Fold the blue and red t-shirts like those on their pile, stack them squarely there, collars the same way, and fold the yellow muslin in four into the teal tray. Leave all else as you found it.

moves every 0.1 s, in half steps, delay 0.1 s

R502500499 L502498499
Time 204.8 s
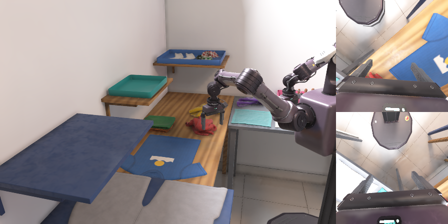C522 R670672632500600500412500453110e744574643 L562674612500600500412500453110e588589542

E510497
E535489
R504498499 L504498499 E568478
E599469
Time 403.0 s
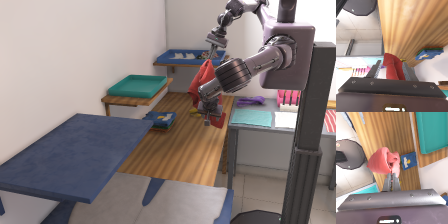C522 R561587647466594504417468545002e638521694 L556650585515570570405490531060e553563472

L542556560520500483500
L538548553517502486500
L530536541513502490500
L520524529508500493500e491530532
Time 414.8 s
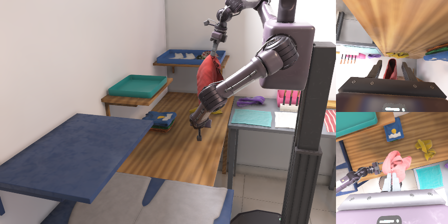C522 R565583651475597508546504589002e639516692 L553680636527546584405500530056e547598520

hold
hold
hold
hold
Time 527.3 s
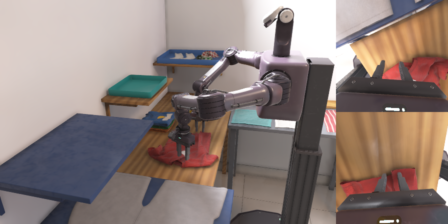C522 R550705661500600499594500466030e604593692 L519687556500600500428500569037e541594490

R515482495 L515512522501472502500
R524488490 L518514524500470500500
R530492489 L518516524502470499500
R534494489 L518518524502468499500
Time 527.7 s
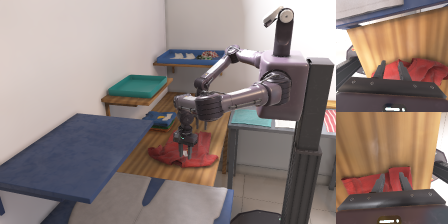C522 R554701660500600499595500468040e606591694 L521690561500600500415500553036e540596494

R534494489 L518518524500470500500
R532500488e510496505 L517520522500474500500
R530506489e505498503 L517524522500478500500
R526508488 L514526519500480500500
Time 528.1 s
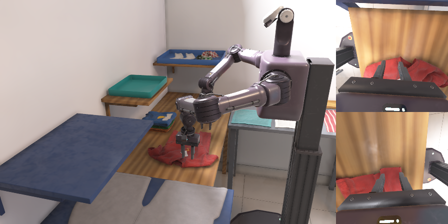C522 R560700658500600499595500468040e610590696 L525694566500600500405500533036e539600498

R522510489 L512524517500482500500
R517510493 L510518512501488502500
R511506496 L507512508501492502500
R508502498
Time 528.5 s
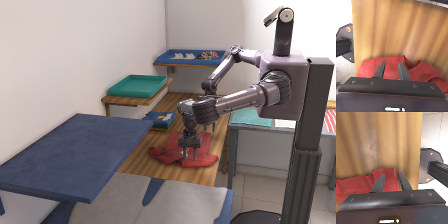C522 R565703656500600499595500468040e612591697 L528700570499600500402499519036e538604502

hold
hold
hold
hold
R501500497 L502502499
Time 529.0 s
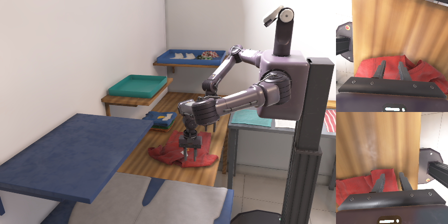C522 R566703656500600499595500468040e612592697 L528700571499600500402499518036e538604503

R501504497e500512500 L502506499
R501508497e500518500 L502512499
R504512499e500516500 L501516502
R504512499501500502500 L501518502
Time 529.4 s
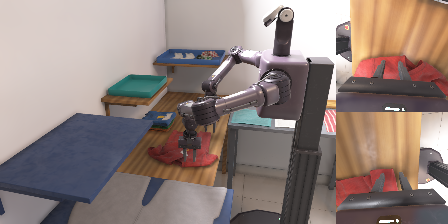C522 R566705655500600499595500468040e612593697 L528703571499600500402499518036e538605503

R502514499 L501520502
R503514497 L504520501499500498500
R503512497502500499500 L503516501
R501508497 L501512502
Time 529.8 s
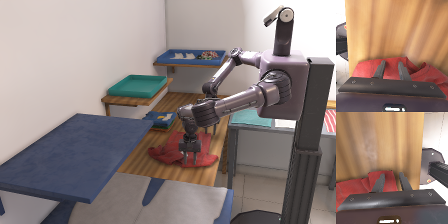C522 R566708655500600500595500468040e612596697 L528707572500600500402500518036e538607505

R501504497 L500508500
hold
hold
L504500499
hold
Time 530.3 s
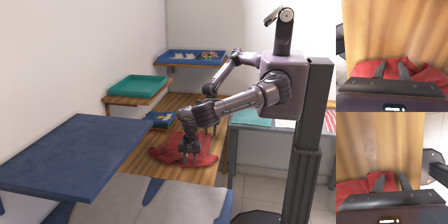C522 R566709655500600500595500468040e611596696 L527708572500600500402500518036e538608506

hold
R502500499 L501500497
R502502499 L501502497
L501504497
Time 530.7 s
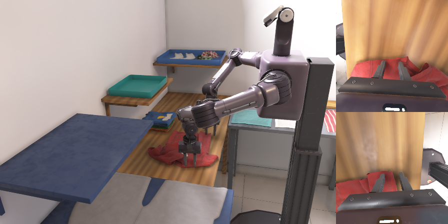C522 R566709655500600500595500468040e611596696 L528709572500600500402500518036e538609506

L502504499
R501500497 L502504499
R501502497 L500504500
L500504500
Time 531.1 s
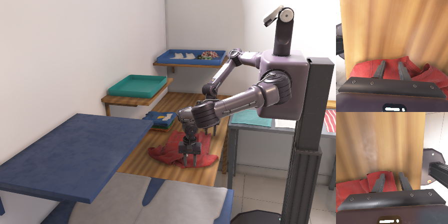C522 R566709655500600500595500468040e611597696 L528710572500600500402500518036e538609506

R502500499500500500486 L501504497500500500490
R496500501 L501504497500500500490
R490500503 L501504497500500500490
hold
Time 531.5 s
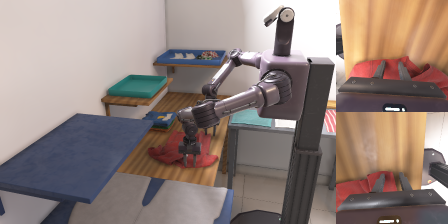C522 R565710656500600500595500468040e611597696 L528710572500600500402500518036e538609506

R497498499500500500478 L501502497502500499490
R498498501 L503502497500500500490
R492500502 L503504497500500500490
L501504497500500500490
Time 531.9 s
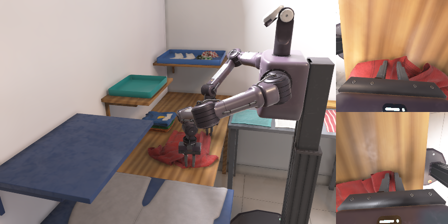C522 R564710656500600500595500468014e610597695 L528710572500600500402500518024e538609506

R497500499500500500493 L501502497500500500492
R496500499500500500493 L503502497500500500492
R492502500500500500495 L503504497500500500492
R492502502
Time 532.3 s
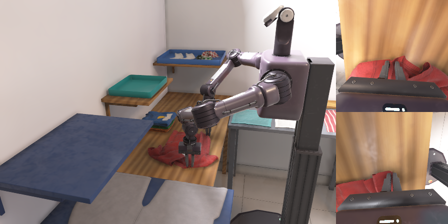C522 R563710656500600500595500468003e609597695 L527710572500600500402500518016e538609506

hold
L501504497
L501504497499500498495
hold
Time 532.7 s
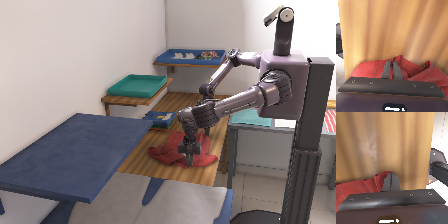C522 R562710657500600500595500468003e609597695 L528710572500600500402500518004e538609506

L501506497
R502504499
L501504497
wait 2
R502494499 L501496497
R502482499 L501488497
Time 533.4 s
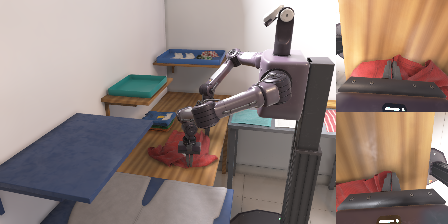C522 R562710657500600500595500468002e609597695 L528710572500600500402500518003e538609506

R500466500 L501474497500502500500
R501452497 L505462496
R501440497 L506454494501502502500
R501434497 L504450492501504502500
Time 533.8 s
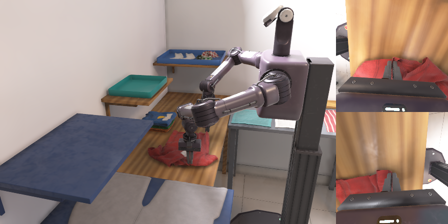C522 R562702657500600500595500468002e611595696 L528704572500600500402500519003e538607504

R501434497 L503448491e495466497
R501434496 L503450491497502499500e493452498
R501434496499498498500 L505450488499504498500e495448497
R501434491499498496500 L507450487499506496500e497450497
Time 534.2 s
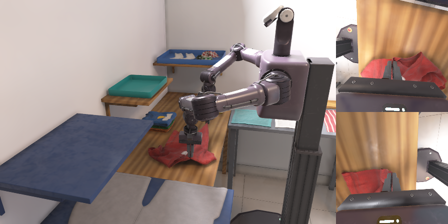C522 R561688656500600500595500468002e614589698 L528693570500600500402500522003e538600502

R500436487498498494500e492464494 L509450482499506496500e501452489
R499436484e483448486 L510450478499504496500e507452489
R498434480499500496500e484440482 L509450474499504496500e507450487
R499434477499498496500e486446481 L509452474498506494500e508450487
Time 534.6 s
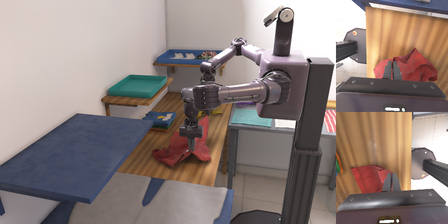C522 R561673653502600499595497469002e614580697 L530682566502600499403503526003e538588499

R500436479499498496500e488448481 L511452474498506494500e512452486
R500438479498500494500e490450480 L511450476499504496500e512450486
R500438481498500494500e491448478 L513448475499504496500e517446486
R502438480e495450478 L513448475498502494500e518454484
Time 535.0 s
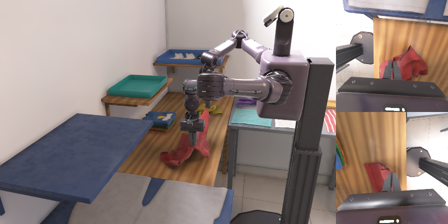C522 R560660649506600498595494470002e613569693 L532671561506600498404506529003e541577495

R509438481499498496500e501450477 L517448474498502494500e518462484
R516438478498500494500e505452477 L519446473e522458483
R521440474498500494500e509450476 L521446474499500496500e526458482
R525442473498500494500e512456477 L523446474498500494500e527456485
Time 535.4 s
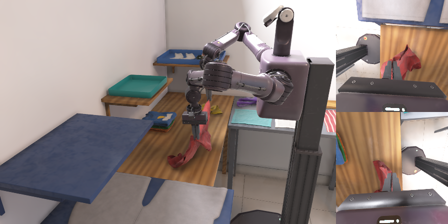C522 R562646645509600497595491470002e614557689 L535660555509600497405509530003e546567490

R526440475498500494500e514462479 L523444472498500494500e526464483
R526440475498500494500e518458478 L521444474498500494500e528466483
R524440478498500494500e518462478 L522444476498500494500e530462489
R523440478e519462475 L520442477498500494500e533458492
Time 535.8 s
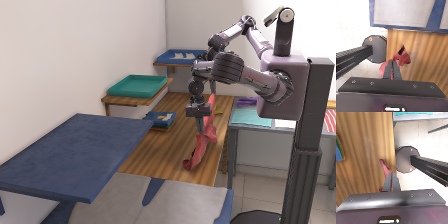C522 R568633639513599496595487470002e619548684 L540648549513599496405513530003e553559485

R519440481499500496500e521458473 L517442480e534460494
R518438484e519464473 L516442483497500497500e534458496
R514436485499500498500e516472478 L514440483e535460499
R513438488499500498500e518468471 L512440486e532470496
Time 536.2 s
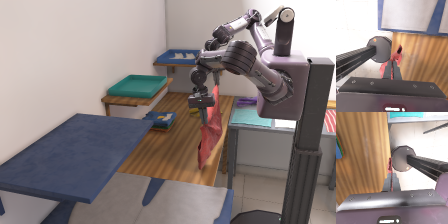C522 R571620635515599496594485470002e624539679 L543635545515599495406516529003e561550482

R511442488e520464464 L511444488e524478497
R510450491499500498500e518470469 L510452491499500498500e519484500
R506462494e509480476 L506462494e516482503
R505474496 L503474497e513482507
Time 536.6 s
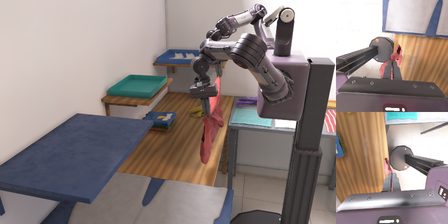C522 R573608633516599495594484470002e630533673 L545624543516599495406517529003e567545480

R504486499 L503488497e506488506
L504496499
hold
hold
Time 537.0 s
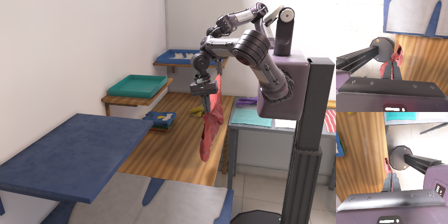C522 R573605632516599495594483470002e631531672 L545621542516599495406517529003e570542480

hold
hold
hold
hold
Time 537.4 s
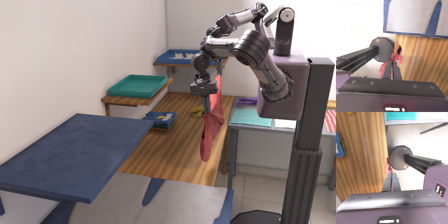C522 R573605632516599495594483470002e631531672 L545621542516599495406517529003e570542480

hold
R503500501
hold
R503500501
hold
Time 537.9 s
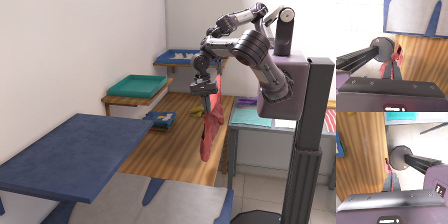C522 R573605633516599495594483470002e631531672 L545621542516599495406517529003e570542480

hold
hold
hold
hold
R512492498499500496500 L514492498499502496500
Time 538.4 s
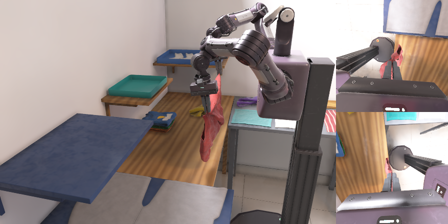C522 R573606633516599495594483470002e631531672 L545621542516599495406517529003e570542480

R522488495498500494500 L524488495498502494500
R522492495 L524492495498500494500
R516504497499500498500 L516504497500500494500
R500528500501500502500 L501528502500502500500
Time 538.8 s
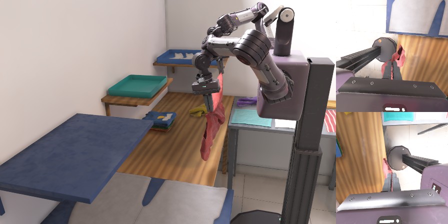C522 R576604632518598494594481470002e632531672 L548620541519598494407520530003e570542480

R485550505502500506500 L485550505502502506500
R473554508500500508500 L475552508502500508500
R469548510501500510500 L469546510503500510500
R468542512504500511500 L466542513504500511500e482510510
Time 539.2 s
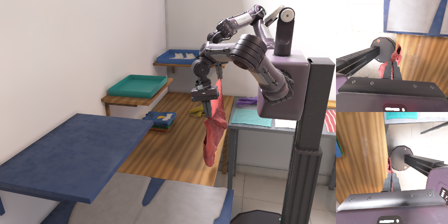C522 R573613633515599495594484470002e628535676 L545629542517598495406518530003e566546480

R464538513504500511500 L464538513504500511500e481508514
R460536513504498511500 L460536513503500510500e478508517
R456536514504500511500 L456538514503500510500e475510520
R457538516503500510500 L456538514503500510500e475510520
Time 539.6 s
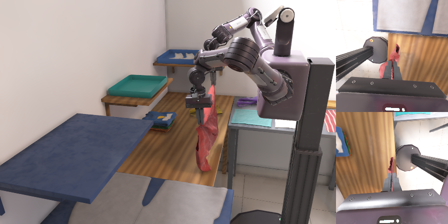C522 R565622635507600497595492470002e624538677 L537638545510599497405510531003e562548482

R459540515503500510500 L459538515503500510500e471522513
R462540512504500511500 L462538514503500510500e469532508
R464538511504500513500e470526511 L464540511503500510500e468538506
R464538511504500513500e471528513 L464538511504500511500e470538505
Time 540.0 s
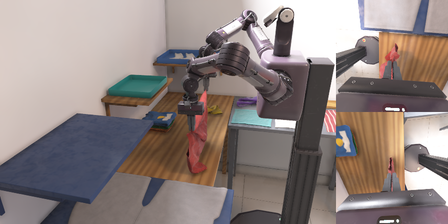C522 R555631639500600500595500470002e617541677 L527647548503600499405504531003e556553485

R464540513504500511500e471526507 L462538512504500511500e475532508
R464540513504500511500e470532511 L464540513503500510500e476536510
R464540511504500513500e470536511 L464540513503500510500e476536510
R462540512504500513500e471534509 L462540512504500511500e478534511
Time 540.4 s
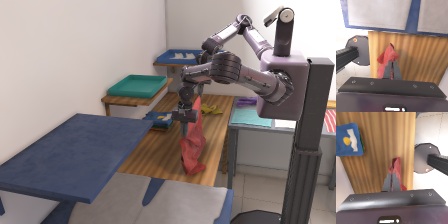C522 R546640641491600503595509470002e611547680 L519656551496600501405496531003e551560487

R464538511504500511500e472538511 L462538514504500511500e478538509
R464538511504500511500e473536508 L464538513503500510500
R464540513504500513500e476528503 L464540511503500510500
R464540513504500513500e477522499 L464540511503500510500
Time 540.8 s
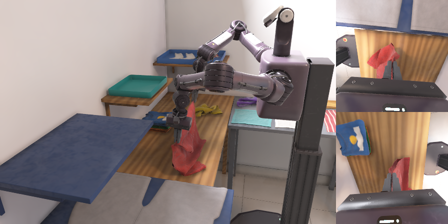C522 R538649644483598506594518471002e606555682 L510665554489599504405489530003e546568489

R464540511504500513500e476522497 L464538511503500510500
R464540511504500513500e476524497 L464538511503500510500e484530517
R464538511504500513500e477534501 L464540511503500510500e485542511
R464538511504500513500e479546507 L464540513504500511500e485540513
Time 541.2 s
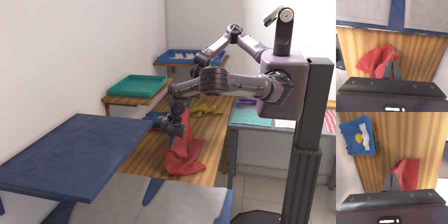C522 R529659647474596508592528471002e601560682 L501674557483598506406482530003e543573493

R464540513504500513500e480552510 L464540513503500510500e488540514
R464540513502500514500e482550508 L464538513503500510500e488544514
R464538511502500512500e484540503 L464538511503500510500
R464538511504500511500 L464538511503500510500
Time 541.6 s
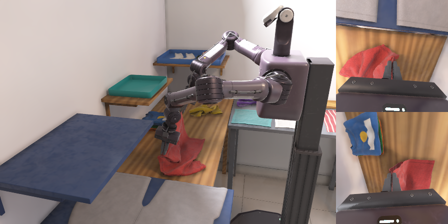C522 R520668649465593511589537472002e597570684 L493684560476597508408475529003e540582495

R464538511504500511500 L464536511502500508500
R462538512503500510500 L464538511502500508500
R460536513503500510500 L464538513502500508500
R460536513503500510500e483544493 L464536511502500508500
